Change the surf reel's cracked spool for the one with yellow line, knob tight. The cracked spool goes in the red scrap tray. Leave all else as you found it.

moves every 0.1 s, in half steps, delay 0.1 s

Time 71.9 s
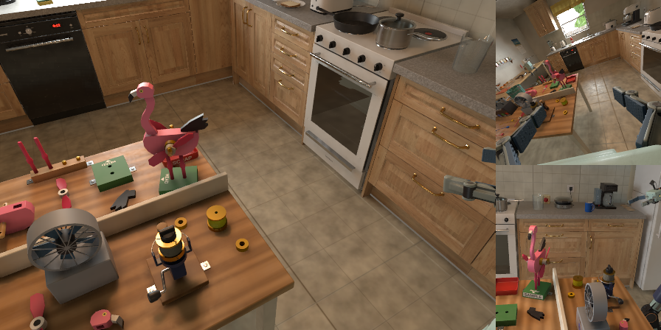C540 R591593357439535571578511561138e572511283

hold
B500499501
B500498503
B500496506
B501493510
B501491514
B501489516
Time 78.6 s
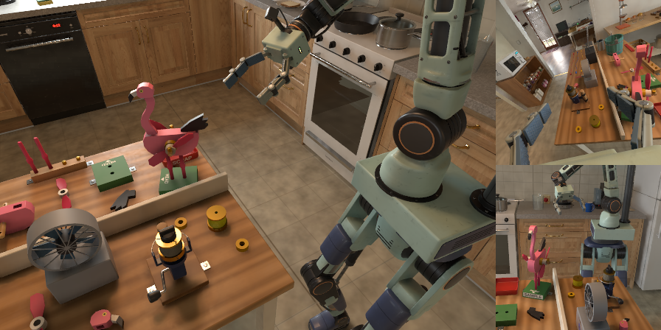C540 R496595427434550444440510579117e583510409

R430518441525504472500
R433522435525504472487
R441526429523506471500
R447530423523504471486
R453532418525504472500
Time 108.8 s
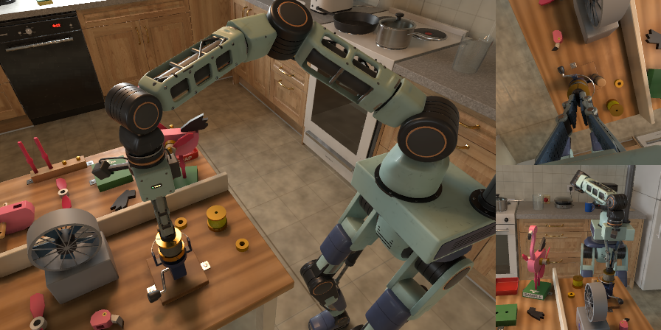C540 R455638365500600500456500590009e519558426

R502498501500500500500
hold
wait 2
R500500500500500500500
hold
hold
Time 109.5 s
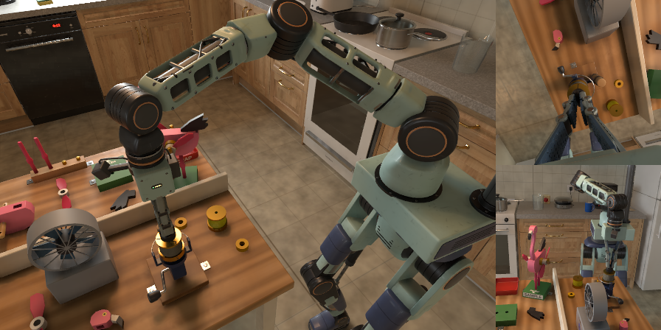C540 R455638365500600500455499590009e519558425

hold
R502500501500502500537
R501498502500516500500
R501496502498532499500
R500496500500560500500
R500500500501588498500e506482487
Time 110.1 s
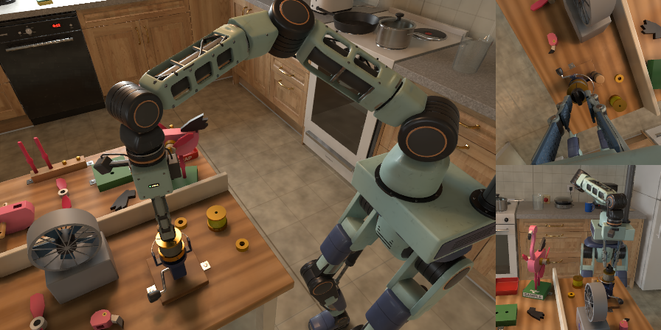C540 R455638365500600500472500596038e520557425

R501500498501600498500
R500500500500602500500
R501500498500602500500e508478486
R501500498501602498500
R499500502501602498500
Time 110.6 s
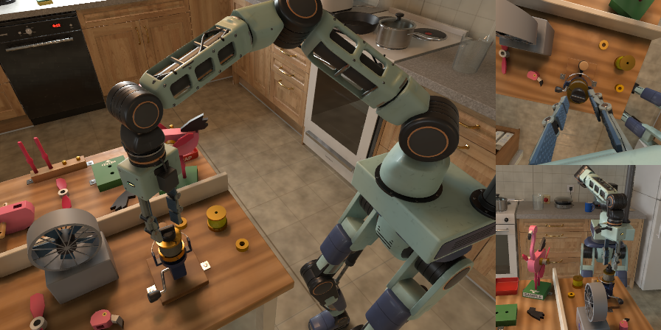C540 R456638365500600500562500579046e522551421

R500498500500602500500
R501498498500602500500e510480480
R498500499501604498500
R500502500501602498500
R500500500500600500500
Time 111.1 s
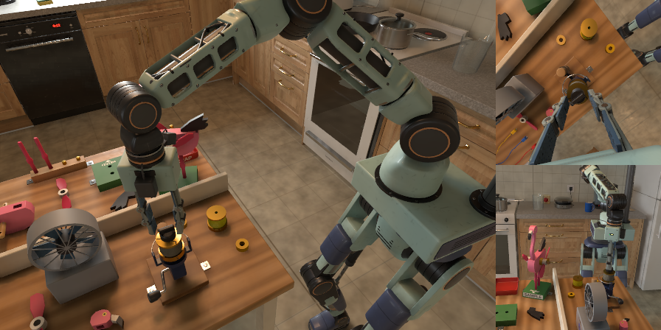C540 R455638365500600500600500493046e524545415

R502500501500602500500e508482479
R500500500501600498500
R501500498501586498500
R499498498500568500460
R500500500500546500460
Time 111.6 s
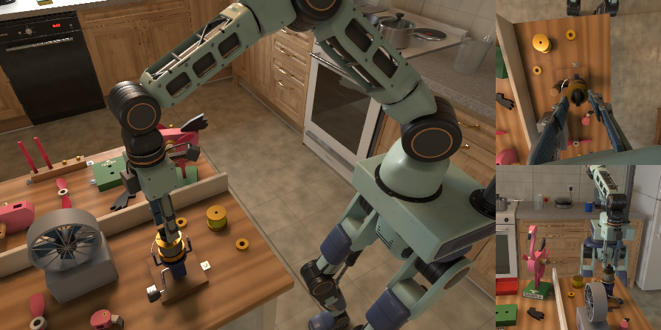C540 R456638365500600500558500418046e527540409

R499500502500520500460
R500500500500496500464
R500500500500478500500
R501500498500468500500e494508513
R500500500500466500500
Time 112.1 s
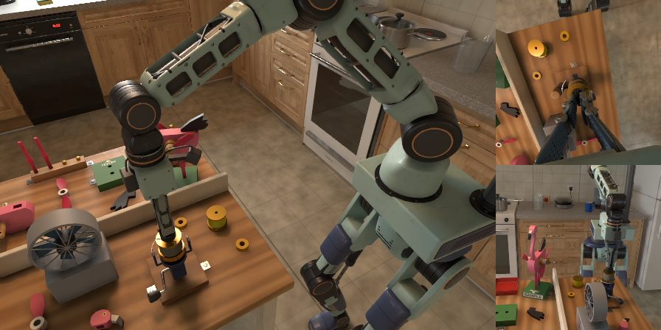C540 R455638365500600500554500416009e527539408

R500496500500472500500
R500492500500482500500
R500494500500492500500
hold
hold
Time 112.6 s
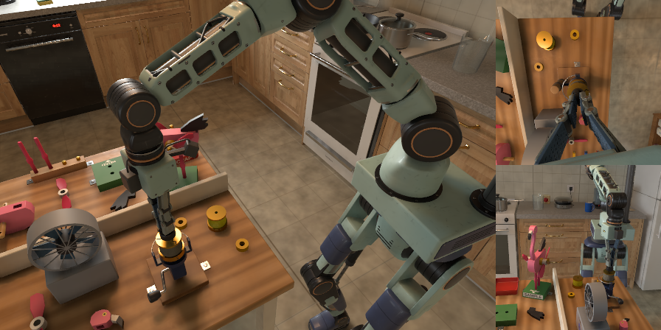C540 R455637365500600500569500427009e527540410

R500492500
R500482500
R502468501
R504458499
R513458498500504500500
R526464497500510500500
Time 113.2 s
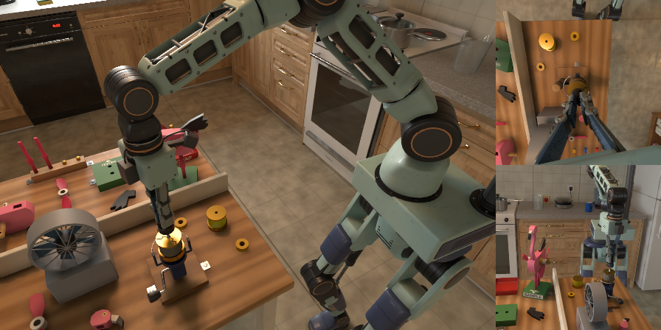C540 R456630365500600500568500427010e529537409

R542478497500518500500
R555494495501526498500
R560512494501530498500
R558528494501534498500e532476499
R553542496501536498500e523484498
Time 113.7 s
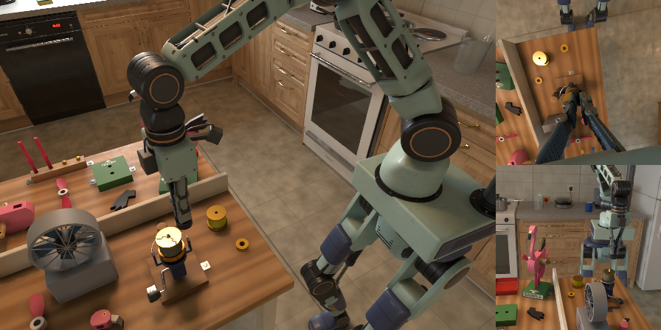C540 R468626364499600500553500415009e539528408

R547552497501536498500e516488494
R543560496500534500500e507494491
R539566494500536500500
R536570498500536500500
R534572497500536500500
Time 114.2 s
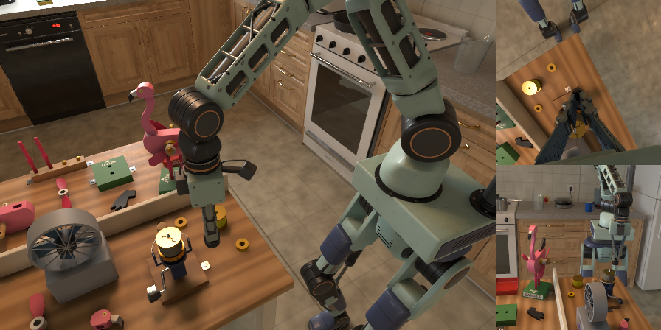C540 R481641362500600500521501402009e542526406

R534574497500536500500
R532574497500534500500
R530578496500532500500
R526580497500528500500
R515580498500518500500
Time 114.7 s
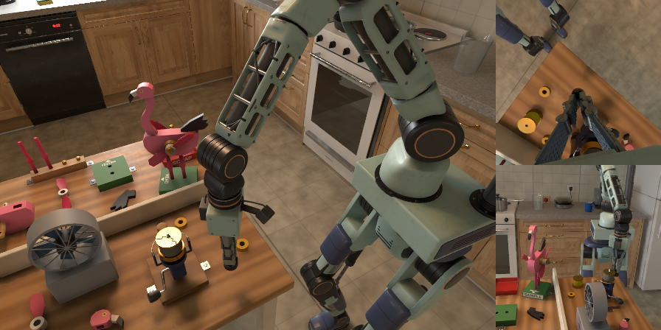C540 R490662362500600500488500401009e537529400

R506572500500508500500e461534485
R502554501
R500536500
R500522500
R499516502
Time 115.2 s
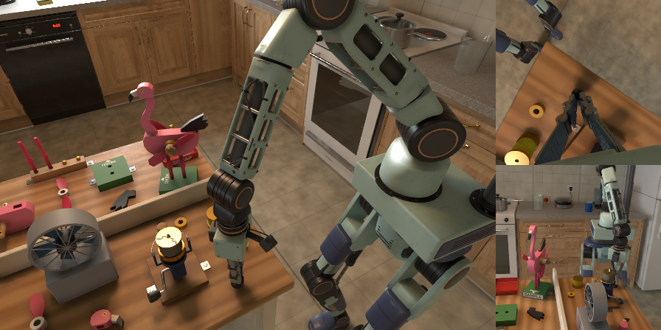C540 R492679361500600500480500402009e528537395

R500508500
hold
hold
R500502500500500500521
R500498500500500500526
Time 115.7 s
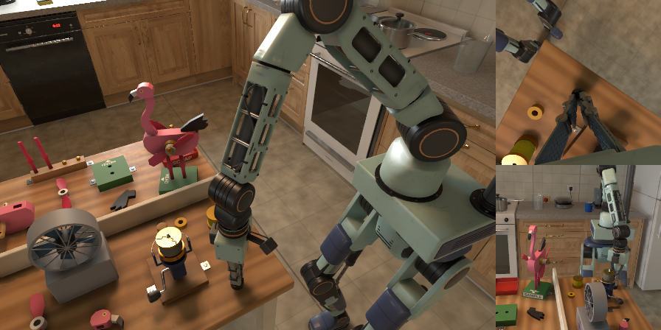C540 R492681361500600500480500402009e527538395

R500484500
R500464500500500500525
R496444499499500502500
R492428500502502507506
R481428501504504516500
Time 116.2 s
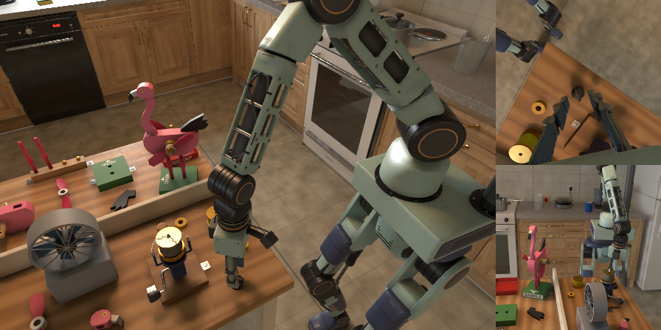C540 R492674361499600500480500402045e532533396

R473434501506504524506
R464436502508504531500e562458472
R460436503509504534506e563462468
R458434503511506536500e562468464
R458434503511506536507
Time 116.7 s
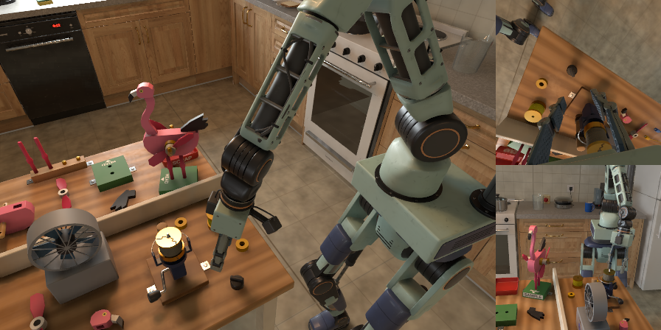C540 R484655362475597507476500403062e548521390

R458436503511506536500
R456438502509506536505
R460446501508504531500
R464458502507504527500
R468474501507504521500
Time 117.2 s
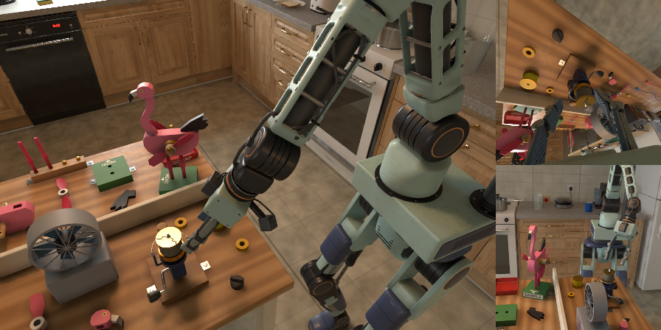C540 R472638363446583516471500404073e561516382

R475490501504502514504
R470508502504502514500
R465524505503502511500
R465544505502500507500
R470556510
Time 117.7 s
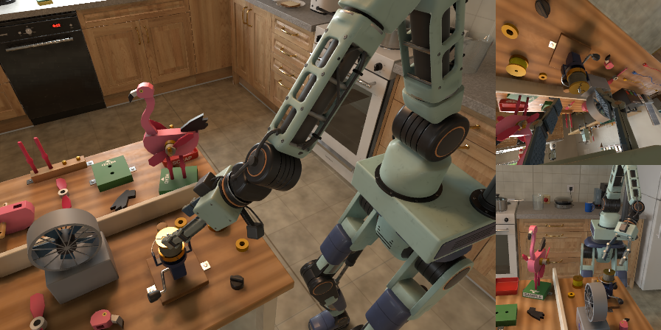C540 R464637363435573521469500405077e557518378

R474550509
R479534507
R484522506
R486516504
hold
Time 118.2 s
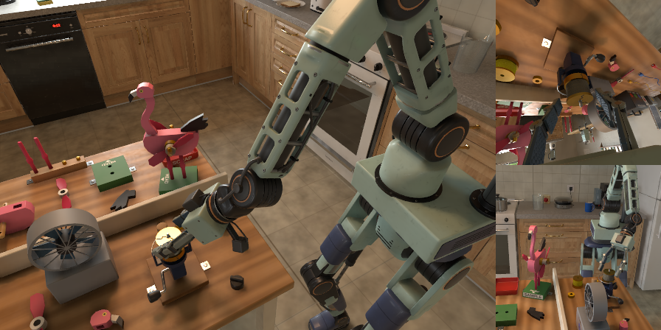C540 R457648365435572522469500405077e547525374

R498502501
hold
R500500500500500500468
hold
hold
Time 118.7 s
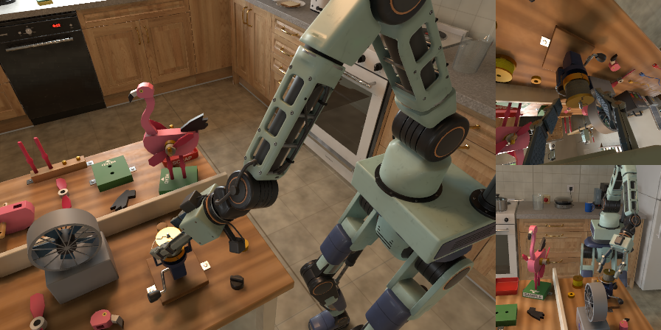C540 R456649366435572521469500405076e545526374

hold
hold
hold
hold
hold
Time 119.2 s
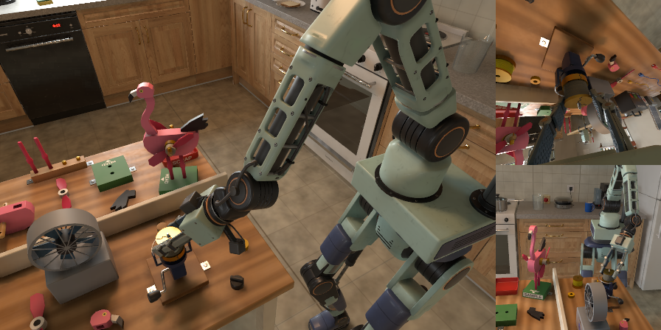C540 R456649365434572521469500405054e545526373

R501486502
R501472502
R502456501
R502448501
R500438500
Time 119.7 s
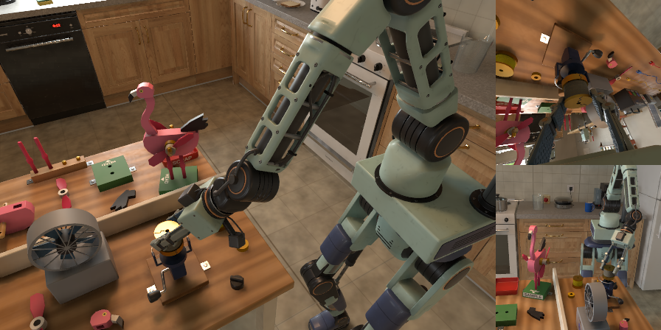C540 R456642365435573522469500405054e549523375

R500432500
R500428500
R501428504
R504430522500498500500
R509430542500494500500
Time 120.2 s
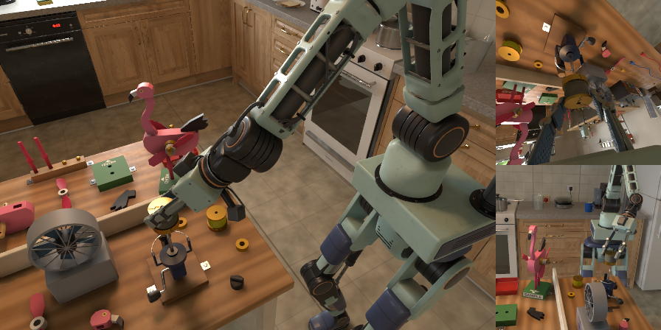C540 R456624366434572521469500405054e560516381

R513430564500490500500
R515430579500488500500
R515432585500488500500
R515436585502488501500
R513444580502490501500
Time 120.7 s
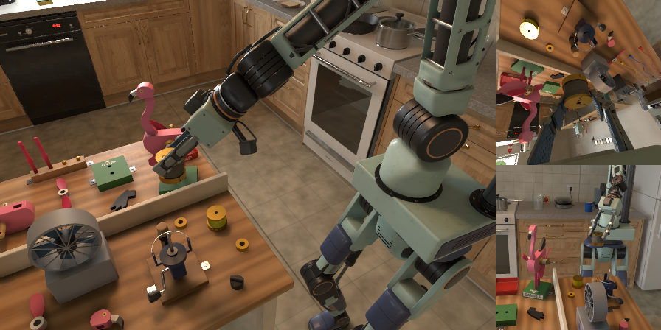C540 R460605385433572514479499402054e579510392

R509450579500490500500
R506456583500488500500
R500460587502488501500
R498468589502488499500
R494474594502488499500
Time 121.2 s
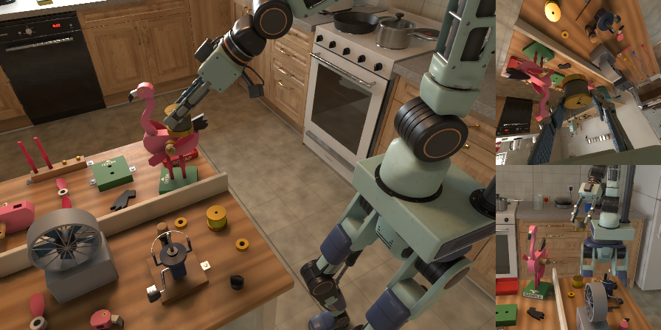C540 R463593409431572508489500401054e591509396

R491480599500488500500
R488486602501488502500
R485492606501488502500
R480496607501488502500
R478498606501488502500
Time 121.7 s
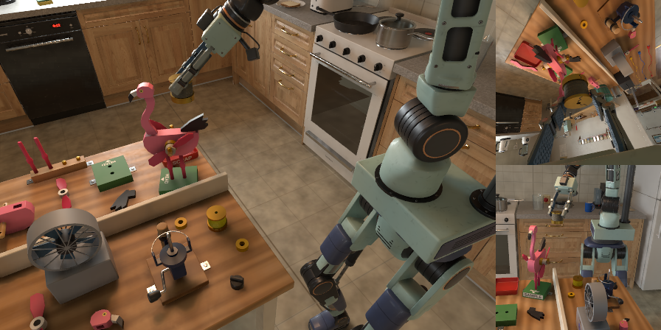C540 R460589437431573500500499400054e584509399

R480500607501488502500
R482500607502488501500
R482500607502488501500
R481504605501488502500
R478514606501488502500e417550564
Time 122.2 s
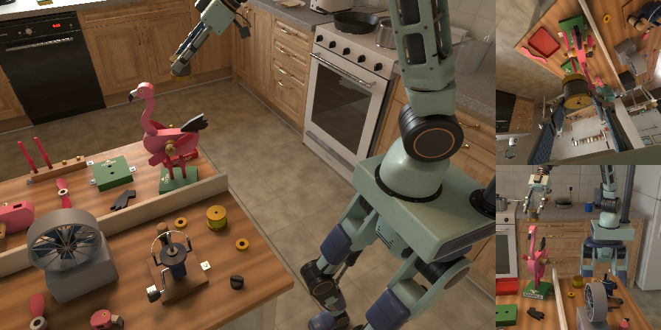C540 R456589466432573492512500401054e562515407

R475530601501488502500
R473550588501486502500
R473566573501484502500
R473582553501486502500
R472596534499488502500
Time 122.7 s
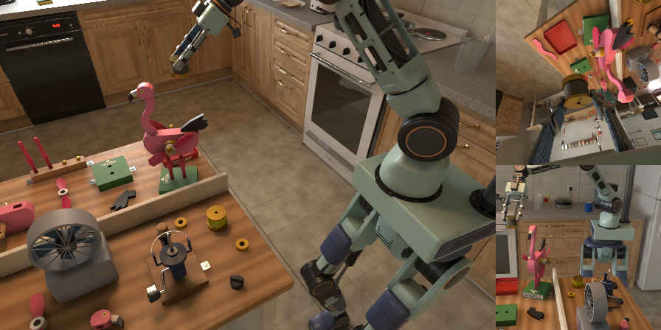C540 R449602490434572482527500404054e542532428

R473602513502488501500
R476604504502488501500
R478602498500490500500
R478604496500490500500e467566528
R478606496502490501500e466570526
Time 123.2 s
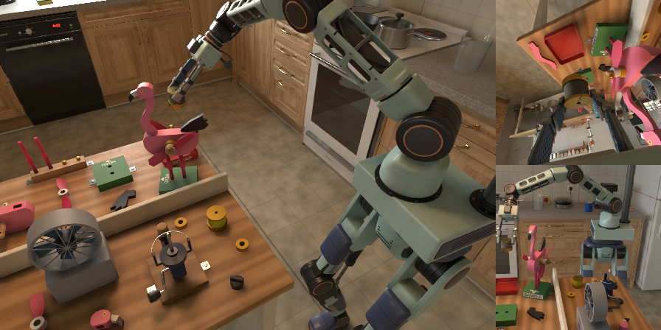C540 R442630493436572474538500407054e533550441

R477606493502490501500
R480604496500490500500
R484598498499492502500
R490588499
R496568501502498501500
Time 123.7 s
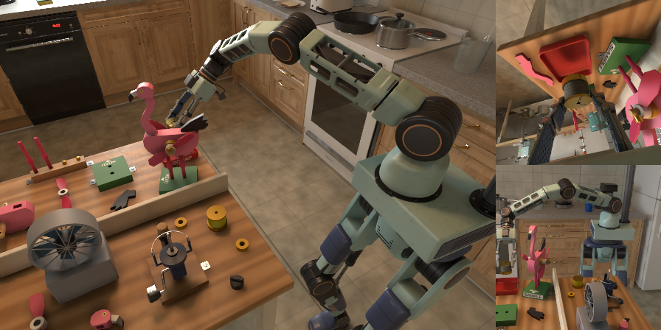C540 R437659492439572468547500412054e527571449

R500544500
R500526500
hold
hold
hold
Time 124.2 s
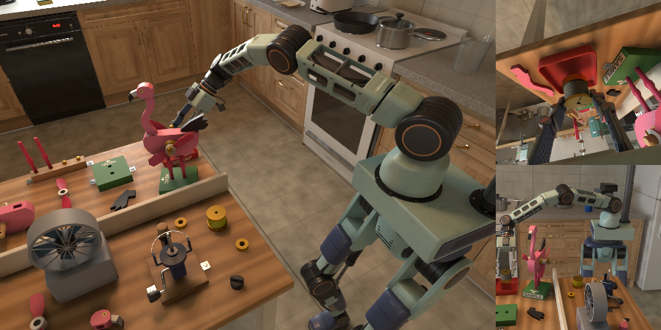C540 R436668492439572468547501412054e526579451

R501500498498500499500
hold
hold
R499508502
R499520502
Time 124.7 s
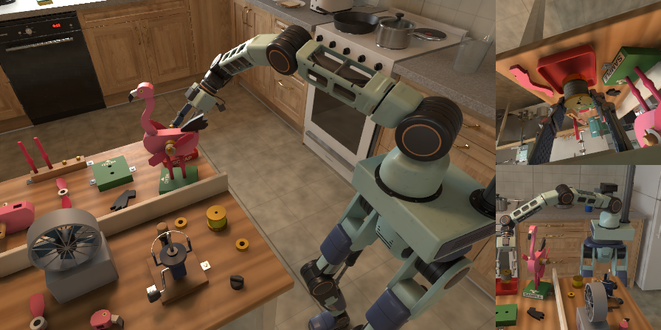C540 R436668492439572467547500412054e526579451

R500532500
R502536501
R502530501
R500522500
R498514499
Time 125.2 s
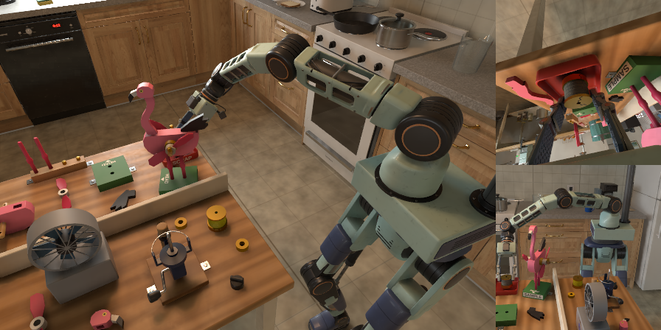C540 R436676492439572467548500412054e526584453

R500510500
R502506501
hold
hold
R500502500500500500520
R502498501
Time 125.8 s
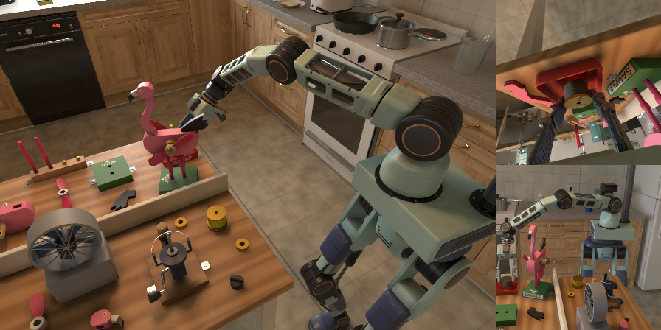C540 R436678492439572467548500412054e526586453

R505486504
R511470505
R520452510e502462492
R530436511e507444490
R548430505501500498500
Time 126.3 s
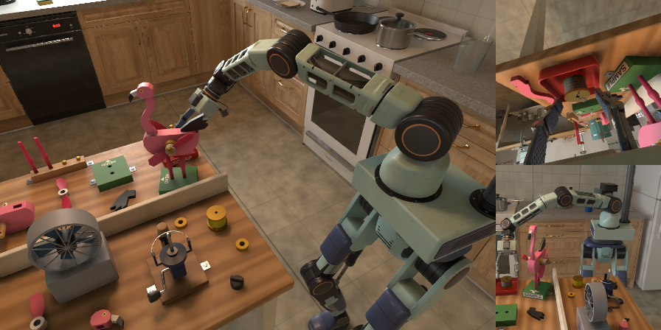C540 R439672493439572467547500412074e526581453

R568430503
R578436497501500498500
R583442492501502498500
R585446487
R587446481501500496500
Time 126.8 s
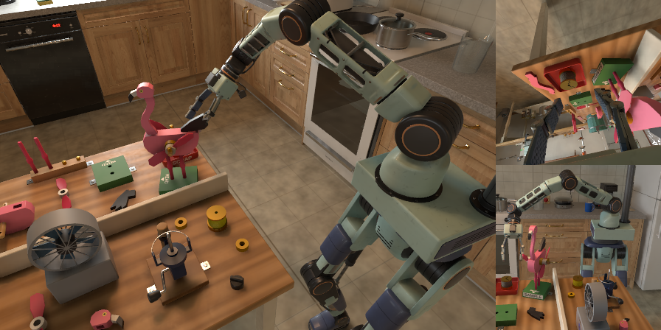C540 R457654493439573469546501411074e533557448

R583456465501500496500
R574466446499502496500
R562480426499502496500e528436446
R550494410501500496500
R534508404501500496500
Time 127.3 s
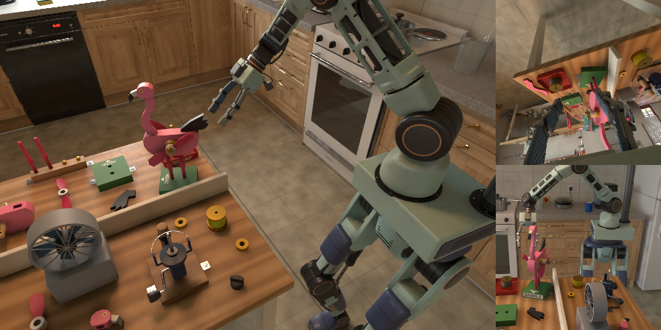C540 R478643481439574472543501410074e544536437

R524518401499500496500
R516524399499502496500
R510526399499502496503
R508526400
R510526399501500498500
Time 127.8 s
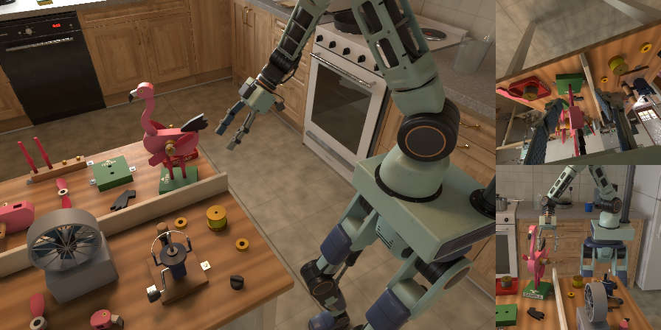C540 R484647454440576474541500409075e549525424

R509526401501502498500
R508526400501502496500
R508526400
R508526405
R503532422501502498500
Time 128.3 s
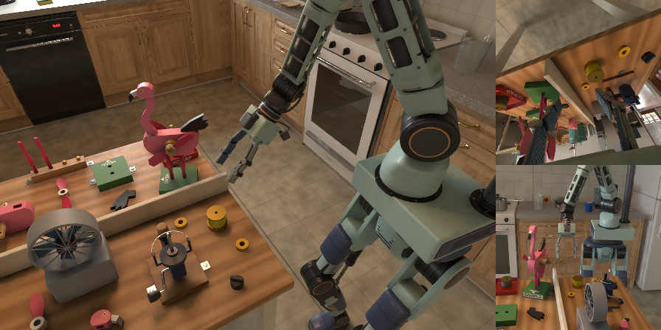C540 R486655426442577475540501408077e551521414

R497534443
R493530465
R492522483
R495512496
hold
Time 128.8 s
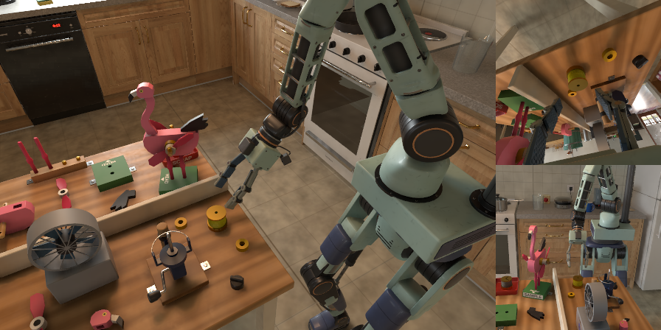C540 R485662413442578476539501408077e544524410

R500500500
hold
R498502499
R495514496
R490530493
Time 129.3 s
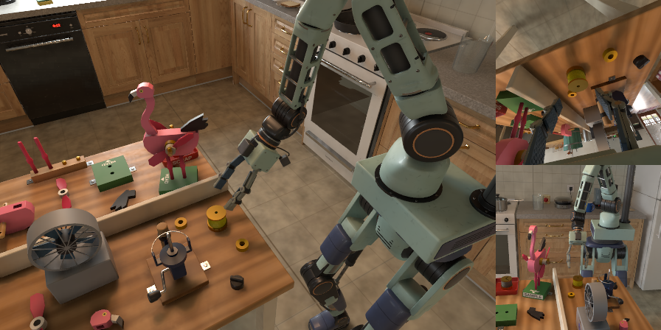C540 R485663412442578476539501408077e544525410

R484546489
R480554488
R480548488
R484534489498500499500e462534487
R487524494e472526482
